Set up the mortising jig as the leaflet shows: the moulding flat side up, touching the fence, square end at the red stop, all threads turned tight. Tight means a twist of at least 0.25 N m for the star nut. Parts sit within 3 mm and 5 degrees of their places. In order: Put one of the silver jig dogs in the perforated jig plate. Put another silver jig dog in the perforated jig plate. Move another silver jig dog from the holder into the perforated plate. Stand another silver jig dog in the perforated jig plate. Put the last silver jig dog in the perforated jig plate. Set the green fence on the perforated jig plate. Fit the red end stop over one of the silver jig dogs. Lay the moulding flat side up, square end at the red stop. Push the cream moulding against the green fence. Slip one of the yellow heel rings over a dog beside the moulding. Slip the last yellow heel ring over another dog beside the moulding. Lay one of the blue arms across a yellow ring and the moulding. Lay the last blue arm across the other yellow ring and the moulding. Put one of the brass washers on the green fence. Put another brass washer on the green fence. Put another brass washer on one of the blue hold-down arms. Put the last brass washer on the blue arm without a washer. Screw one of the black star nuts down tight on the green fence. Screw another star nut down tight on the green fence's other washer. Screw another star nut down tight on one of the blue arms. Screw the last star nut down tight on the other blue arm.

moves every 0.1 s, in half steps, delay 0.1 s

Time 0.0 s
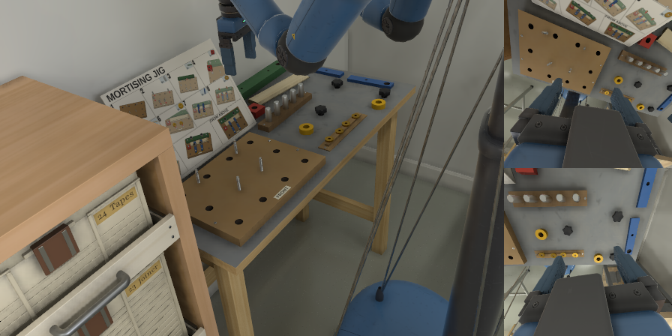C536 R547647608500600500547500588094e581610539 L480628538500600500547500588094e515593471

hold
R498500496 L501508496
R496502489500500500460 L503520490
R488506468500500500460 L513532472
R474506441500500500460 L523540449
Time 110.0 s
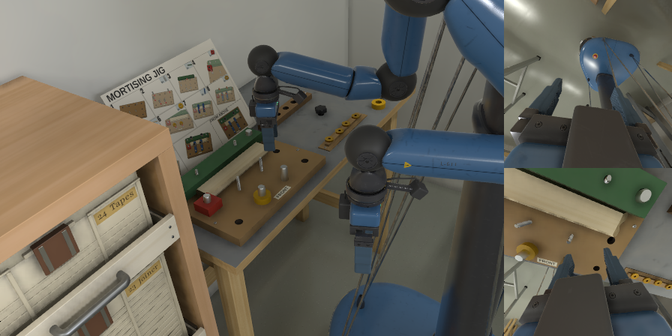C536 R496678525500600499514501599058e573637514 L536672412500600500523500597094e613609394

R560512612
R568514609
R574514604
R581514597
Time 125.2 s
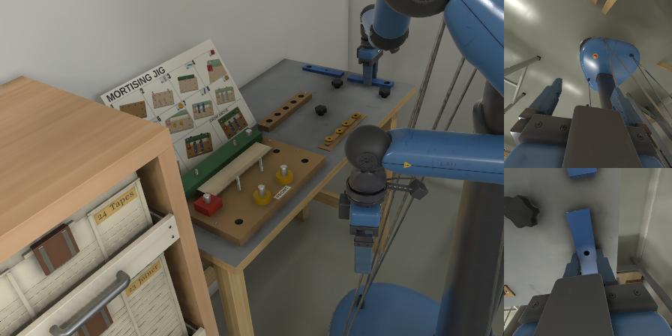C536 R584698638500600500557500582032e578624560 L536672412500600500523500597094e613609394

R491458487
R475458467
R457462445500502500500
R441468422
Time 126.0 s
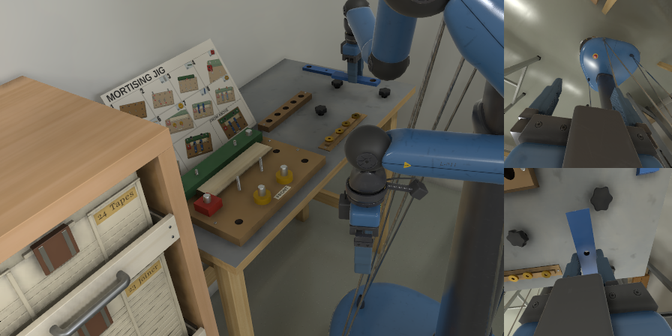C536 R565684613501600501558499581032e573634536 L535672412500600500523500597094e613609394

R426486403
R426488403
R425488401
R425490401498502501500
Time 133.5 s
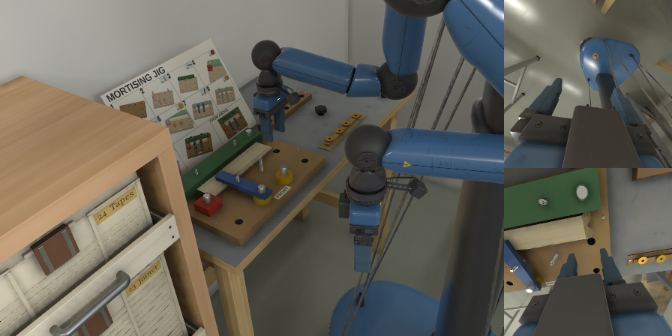C536 R497679534500600500561500579046e573637518 L536673414500600501523499597094e613609398

B510449501
B511445500
B511446500
B510450501
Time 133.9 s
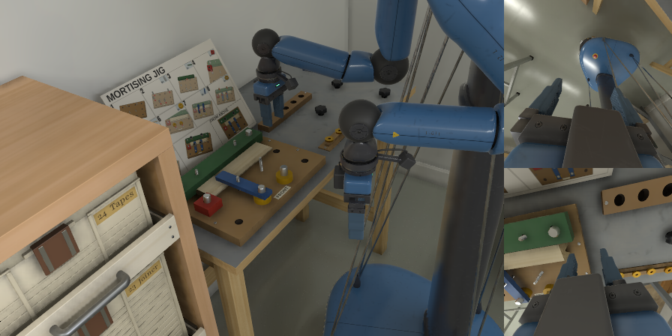C536 R497680557500600500561500579046e573637539 L536672437500600500523500597094e614609419

B508457501
B507467501
B504480500
B502492500
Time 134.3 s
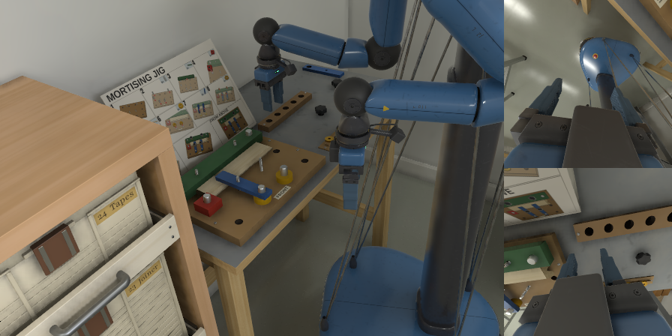C536 R498680577500600499561500579046e574637559 L537672457500600500523500597094e615609439

hold
hold
hold
hold
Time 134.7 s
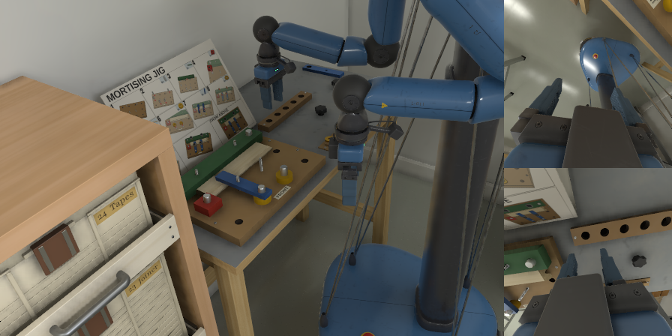C536 R498679578500600500561500579046e574637561 L537672458500600500523500597094e615609441

hold
R504504509 B500500500
R508504516
R519504535
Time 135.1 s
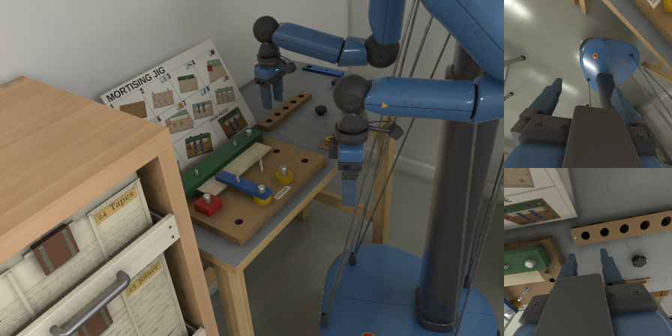C536 R498680579500600500561500579046e574637561 L537672459500600500522500597094e615609441

R533506560
R547510587
R556512607
R559512612
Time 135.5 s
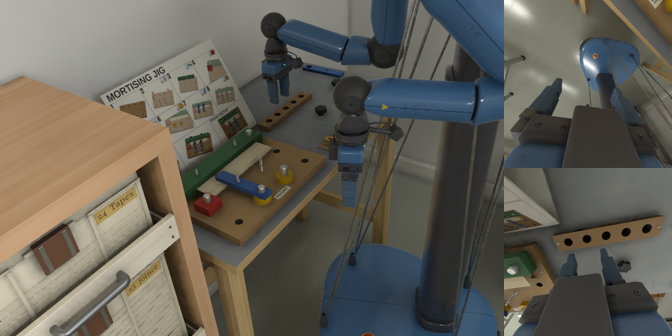C536 R505681591500600499561500579046e577637560 L537673458500600500523500597094e615609441

R559512612
R558512613
R559514612
R560514614
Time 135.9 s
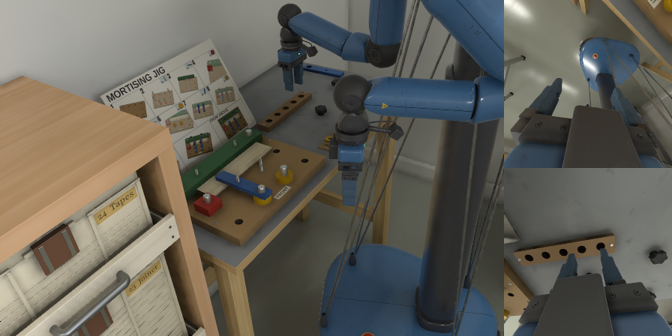C536 R517684616500600499561501579046e575637561 L537672459500600500522500597094e615609441

R559516615
R559516615
R559518615
R559518612
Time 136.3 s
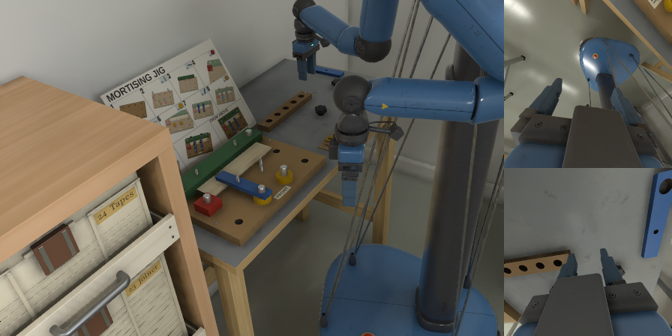C536 R531688640500600499561501579046e570636571 L537672458500600500522500597094e615609441

R557518609
R549516597
R538514578
R524512549
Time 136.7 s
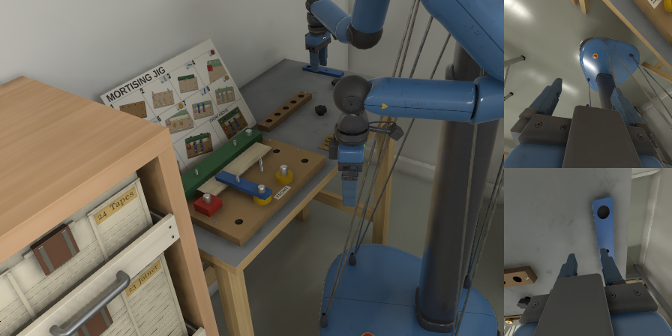C536 R543692663500600499561501579046e567632588 L537672458500600500523500597094e615609441

R512510525
hold
hold
hold
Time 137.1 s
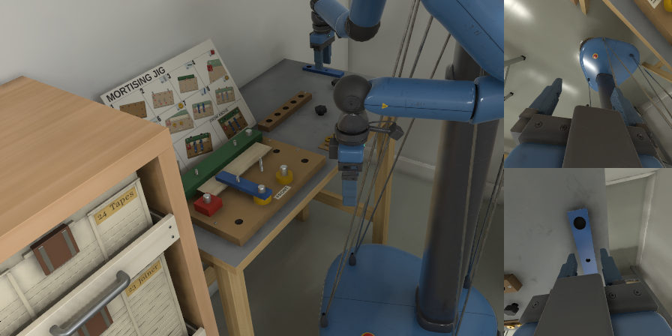C536 R546695670500600499561500579046e567630594 L537672459500600500523500597094e615609441

R500500500
R500502500500502500500
R499506498
R499512498
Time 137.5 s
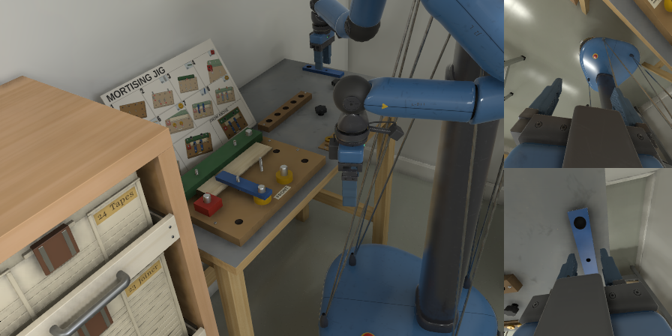C536 R546695670500600500561500579046e567630593 L537672458500600500523500597094e615609441

R499516498
R499518498
R500518500
R500514500
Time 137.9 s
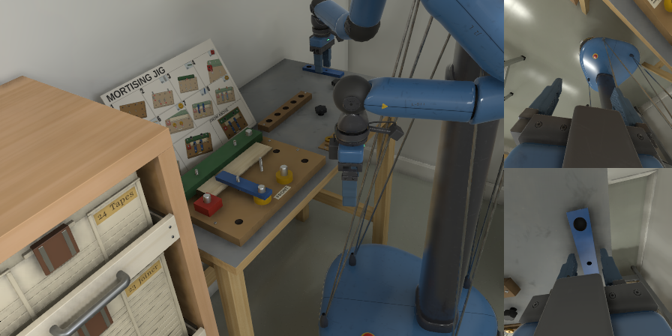C536 R546698670500600500562500579046e567630593 L537672458500600500523500597094e615609441

R500508500
hold
hold
R500498500500500500475
hold
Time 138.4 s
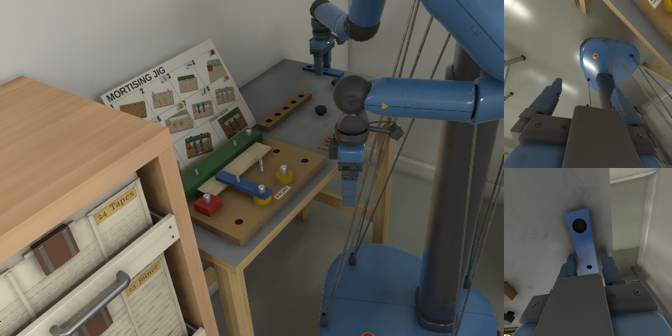C536 R546700670500600500562500579046e567630594 L537672458500600500522500597094e615609441

R500500500
hold
hold
hold
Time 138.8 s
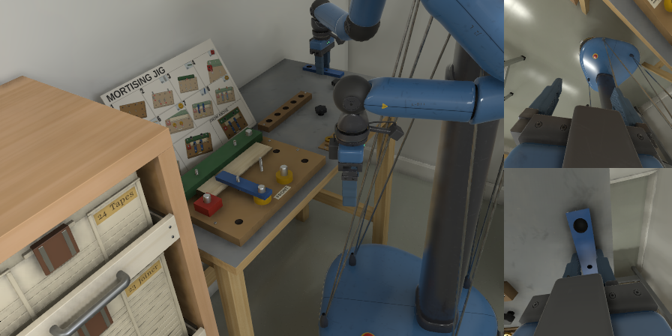C536 R546700670500600500562500579032e567630594 L537672458500600500522500597094e615609441

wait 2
R500492500
R500482500500498500500
R498470494500494500500
R494466485500488500500
R485464460500472500500
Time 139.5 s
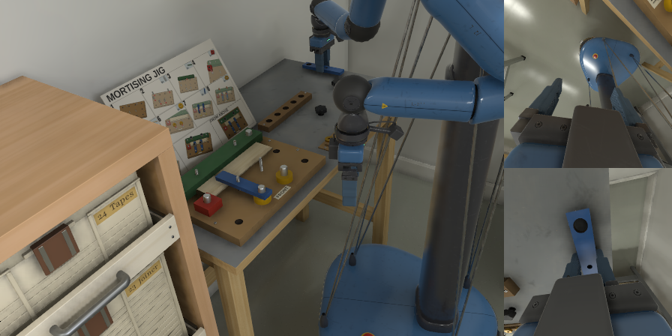C536 R546697670500600500560500580032e567630593 L537672459500600500522500597094e615609441

R477462434500456500500
R469464408500444500500
R461468393500438500500
R458472386500438500500
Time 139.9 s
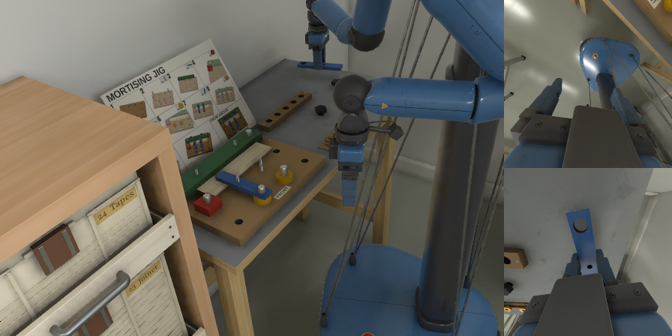C536 R541689656500600500533500594032e568634581 L537672459500600500522500597094e615609441

R457476384498438501500
R458480386498436501500
R458482386497436499500
R457484384497438499500
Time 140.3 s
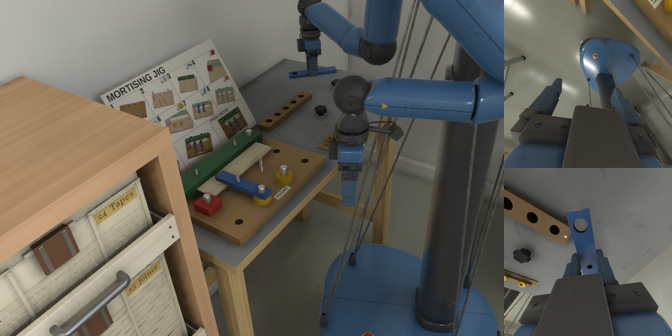C536 R532683631500600501486499599032e574637563 L537672458500600500523500597094e615609441

R459486383498438501500
R459486383498436501500
R457488384498436501500
R458490386498436501500
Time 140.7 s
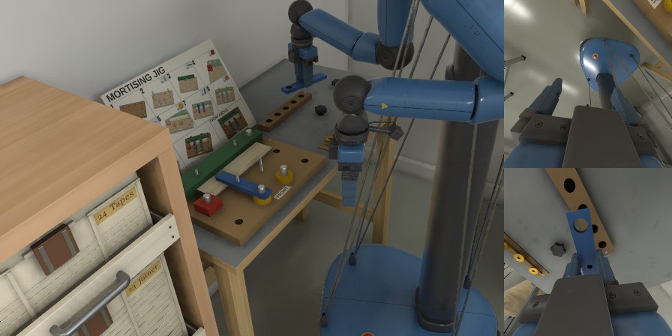C536 R523680606500600501442500581032e583636554 L537672458500600500523500597094e615609441

R457490384498436501500
R456492385498438501500
R456492385498438501500
R456492385497436499500
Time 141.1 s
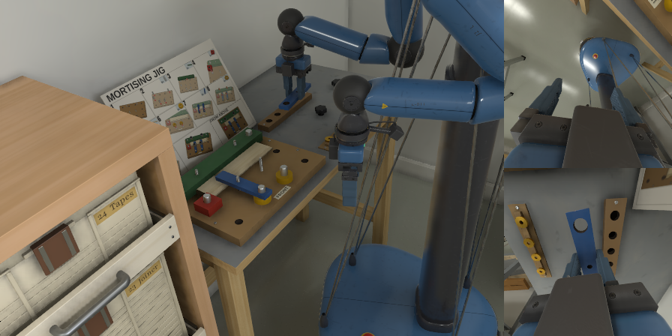C536 R514678580500600501411500545032e588636556 L537672458500600500523500597094e615609441

R456494382499436498500
R456496382498436501500
R455496383498436501500
R455498383497438499500
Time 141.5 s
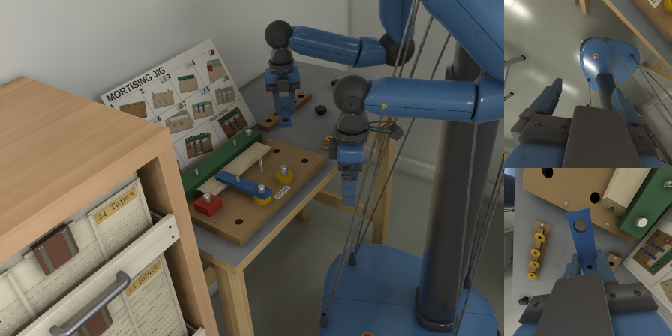C536 R505676555500600501400500498032e582636561 L537672458500600500522500597094e615609441

R455500381497438499500
R456504382498436501500
R457508387498438501500
R461510401500442500500
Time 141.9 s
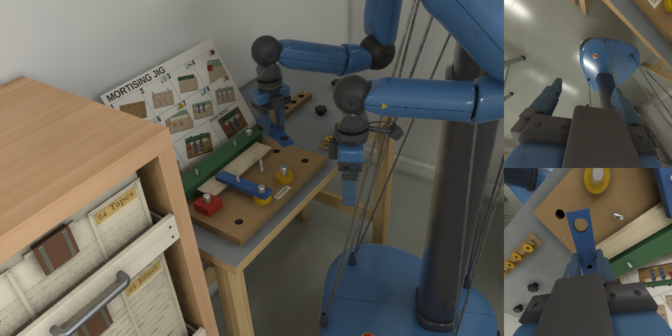C536 R496677530500600501412500452032e568636557 L537672458500600500523500597094e615609441

R469514419500448500500
R480514449498464501500
R489512473498482501500
R496506491
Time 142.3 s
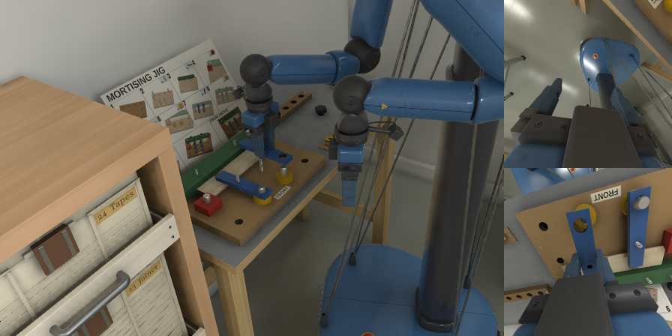C536 R490680513500600501436501423032e559634551 L537672458500600500523500597094e615609441

R499502498
hold
hold
hold
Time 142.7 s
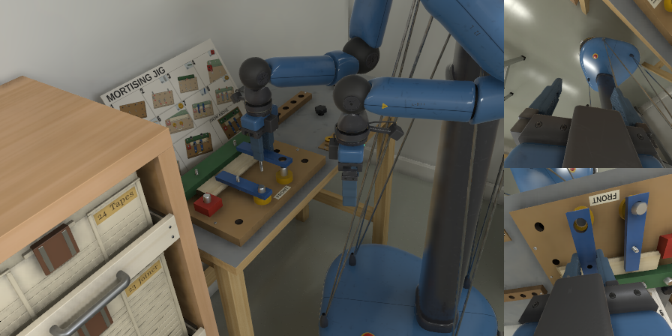C536 R489681512500600500438500422032e558634550 L537672458500600500522500597094e615609441

R502504499499498498500
R502508499
R502508499
R500508500
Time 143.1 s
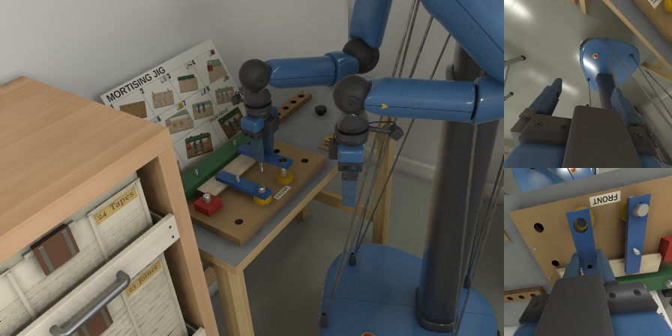C536 R489682511501600500438500421032e558634550 L537672458500600500522500597094e615609441

R500508500
R500508500
R500508500
R500508500
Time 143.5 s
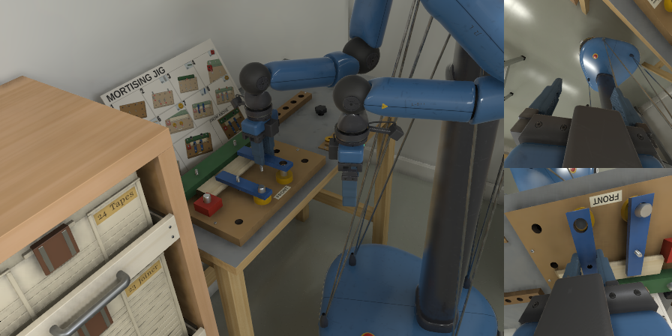C536 R489684511501600500438500421032e558634550 L537672458500600500522500597094e615609441

R500508500
R500508500
R500508500
R500508500
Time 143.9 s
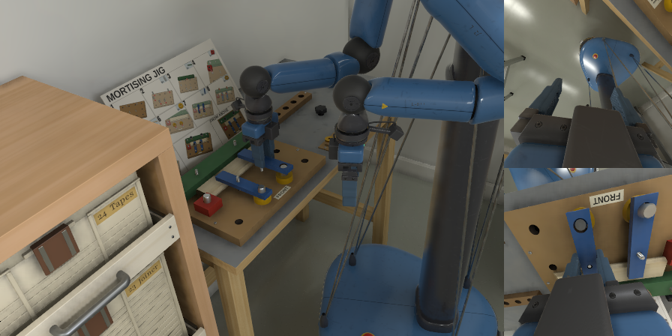C536 R489686511500600500438500421032e558634550 L537672458500600500522500597094e615609441

R500508500
R500506500
R500506500
R500508500500500500510
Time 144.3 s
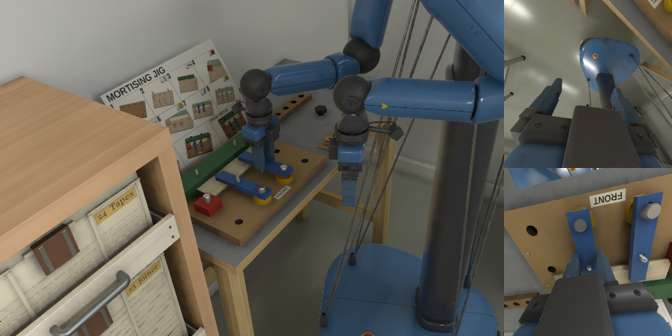C536 R489688511500600500438500421032e558634551 L537672458500600500523500597094e615609441

R501506502
R500504500
hold
R500500500
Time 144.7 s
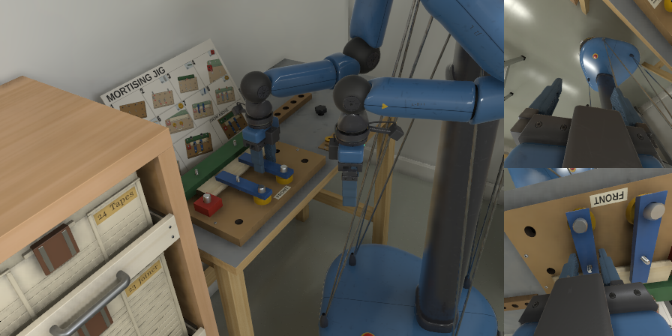C536 R489690511501600500438500421042e559634551 L537672458500600500522500597094e615609441

hold
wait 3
R500488500
R500476500
R500468500
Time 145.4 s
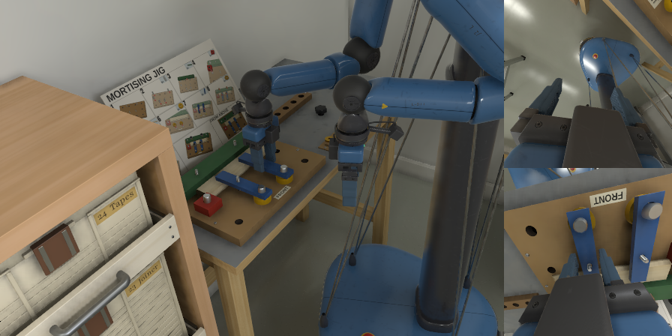C536 R489688511500600500438500421042e558634551 L537672458500600500523500597094e615609441

R501466502
R505468504500506500500
R514472510500516500500
R532480526500538500500
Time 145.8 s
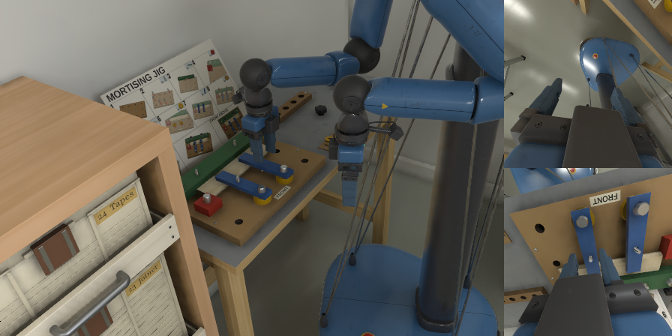C536 R490681512500600500436500423042e558634551 L537672458500600500522500597094e615609441

R554488543500558500500
R577500559502572499500
R589512570502580499500
R595522576500582500500
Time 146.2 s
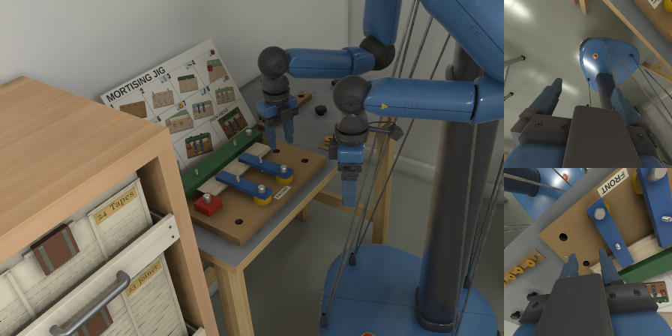C536 R503679522500600500408500460042e570636557 L537672458500600500523500597094e615609441

R595528576500582500500
R594532574502582499500
R590534572502580499500
R580534564500576500500
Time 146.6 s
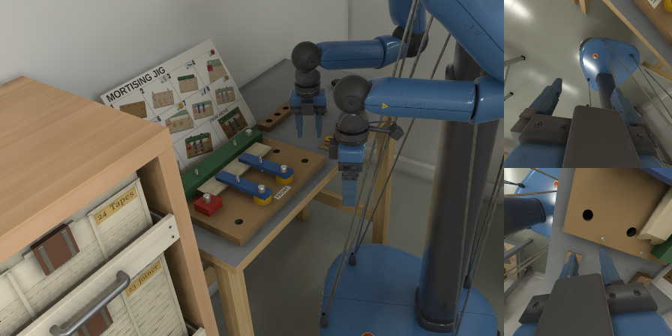C536 R524686539500600500402500521042e594634568 L537672459500600500522500597094e615609441

R565530550500568500500
R540524531502546499500
R517518515502524499500
R506512505
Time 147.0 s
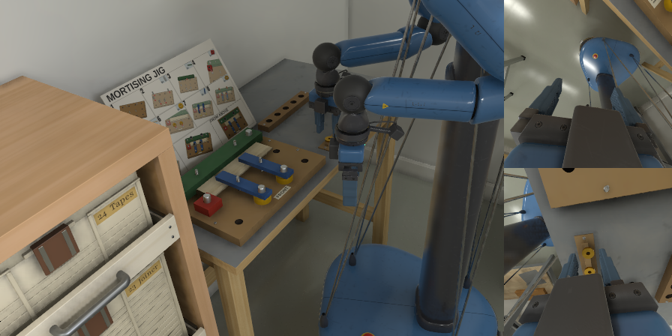C536 R536692548500600500420500560042e612628571 L537672458500600500522500597094e615609441

R503504501500502500500
R500500500
hold
R500502500
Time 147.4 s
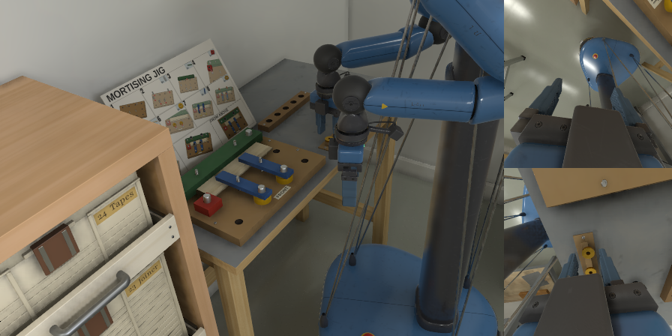C536 R536693549500600500422500562042e613628571 L537672458500600500523500597094e615609441

R500510500
R498518501
R498520501
R500516500
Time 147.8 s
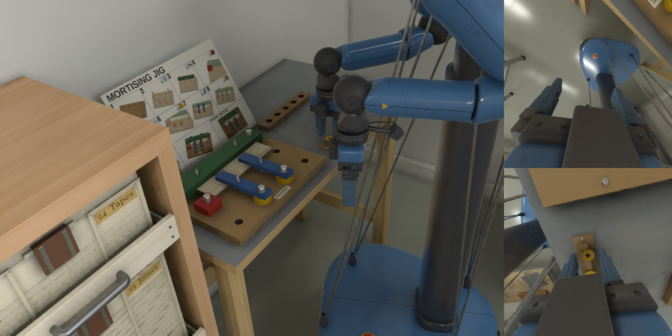C536 R536695549500600500421500562042e613628571 L537672458500600500523500597094e615609441

R500508500
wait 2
R500500500500500500474
hold
R500502500
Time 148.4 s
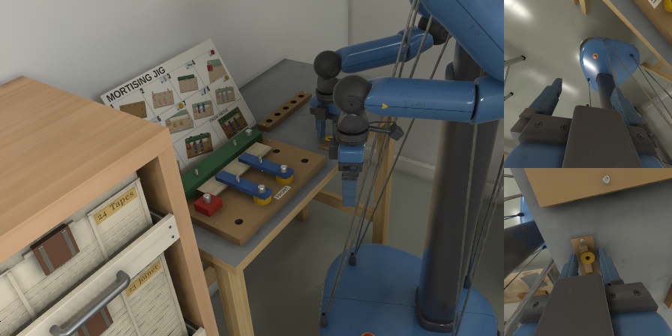C536 R536697549500600500421500562042e613628571 L537672458500600500522500597094e615609441

hold
hold
hold
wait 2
R500492500
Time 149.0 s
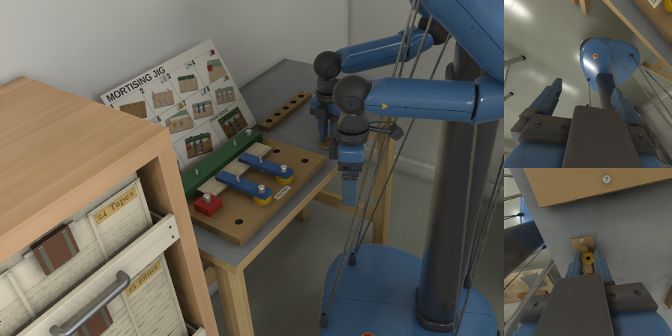C536 R536697549500600500421500562025e613628571 L537672458500600500523500597094e615609441

R500486500
R495482496500502500500
R484478491500506500500
R462474483500516500500
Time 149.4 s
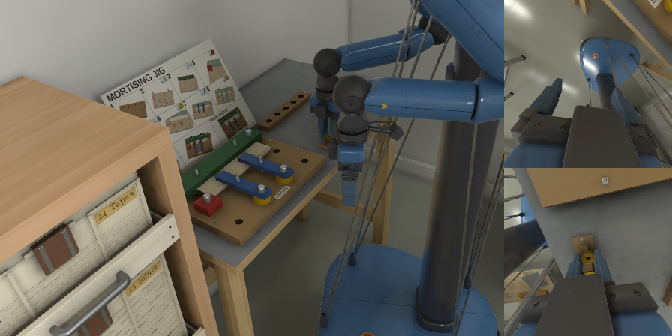C536 R536695549500600500422500562025e612628571 L537672458500600500523500597094e615609441

R435472472500524500500
R410472460500530500500
R394472451500532500500
R389472447500534500500
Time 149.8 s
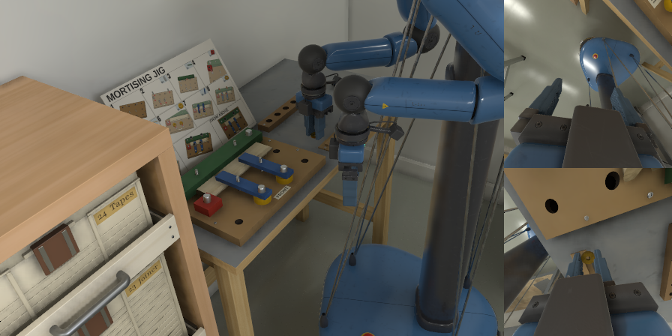C536 R523689543500600500433500574025e599633568 L537672458500600500522500597094e615609441

R387472448500534500500
R389472450500534500500
R389474450500534500500
R387480448498534501500
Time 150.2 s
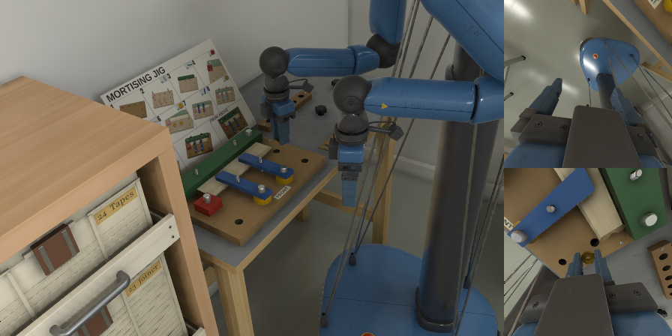C536 R498683532500600500455500589025e572637559 L537672458500600500523500597094e615609441

R387484448498534501500
R389486447498534501500
R390488449500534500500
R389494450501534502500
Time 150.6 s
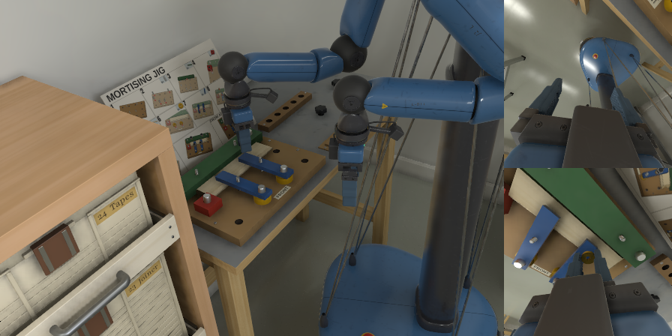C536 R474680520501600500479500598025e547631549 L537672458500600500523500597094e615609441

R391498451499532503500
R405502456499530503500
R423506465498528501500
R454510478498520501500
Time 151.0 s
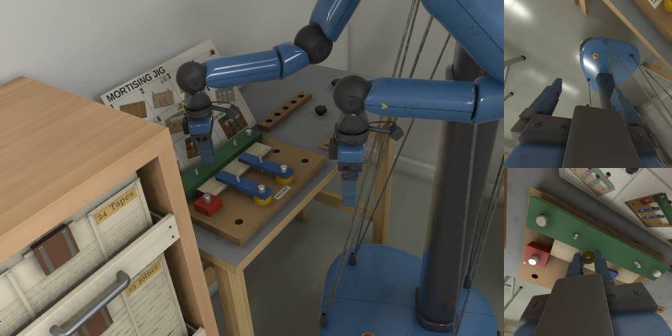C536 R450679509501600500504500600025e524618539 L537672458500600500522500597094e615609441

R480510492499510503500
R494508499
hold
hold
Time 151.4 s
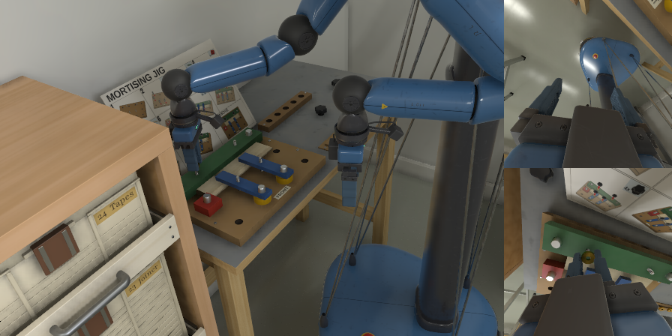C536 R444681506500600500514500599025e517611536 L537672458500600500523500597094e615609441

hold
hold
R500504500
R502508499
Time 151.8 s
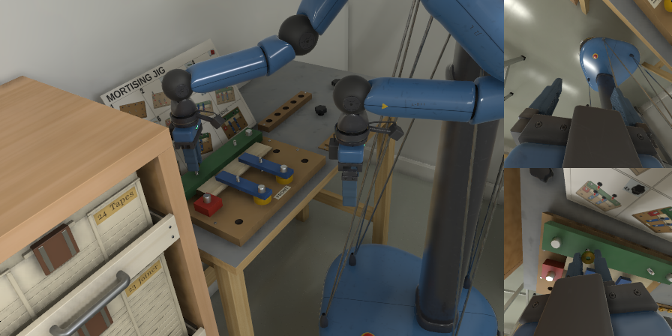C536 R444681507500600500514500599025e517611536 L537672458500600500522500597094e615609441

R502510499
R500510500
R500510500
R500510500
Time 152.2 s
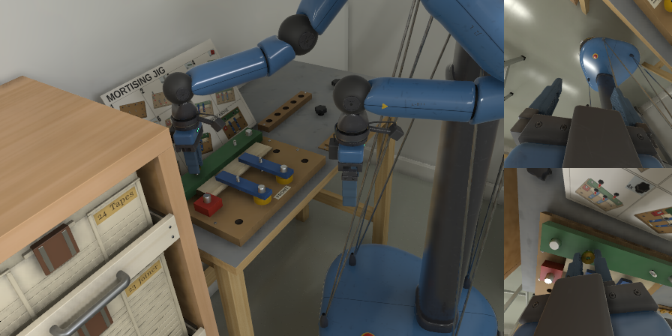C536 R444683506500600500514500599025e517611536 L537672458500600500522500597094e615609441

R500510500
R500508500
R500510500
R500510500500500500511
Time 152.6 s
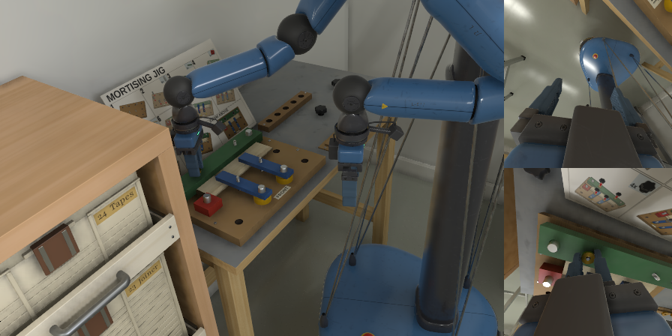C536 R444685506500600500514500599025e516610536 L537672458500600500523500597094e615609441

R500506500
hold
hold
hold
hold
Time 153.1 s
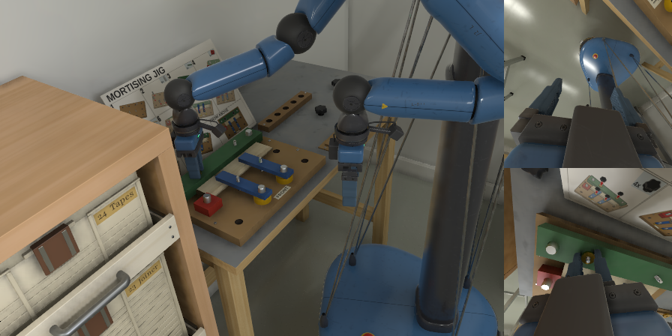C536 R444687506500600500514500599025e516610536 L537672458500600500523500597094e615609441

hold
hold
hold
hold
R500484500
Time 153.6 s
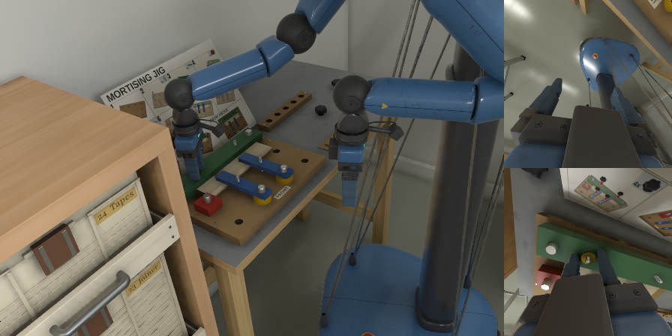C536 R444687506500600500514500599036e516610536 L537672458500600500522500597094e615609441

R501468502500500500504
R507464503500498500500
R514468507500496500500
R537476519501490497500
